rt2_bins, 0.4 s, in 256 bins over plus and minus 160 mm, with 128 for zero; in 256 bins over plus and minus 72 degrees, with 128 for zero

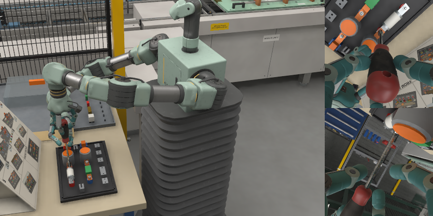R 558 -40 998, 8 95 -31, -100 9 0, 33, tips 0 -25 147, 21 12 147, -21 12 146. L 565 -11 1091, 0 0 -100, 42 91 0, 28, tips 0 29 146, 20 -8 147, -11 -11 144. Base. Camera 777 1276 2027, -37 -75 -56, -90 43 3

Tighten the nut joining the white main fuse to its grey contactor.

0 129 148 121 128 128 128 193 128 128 128 128 128 128 128 128 128 128 128 128 128 128 128 231 128 128 128 128 128 128 128 128 128 128 128 128
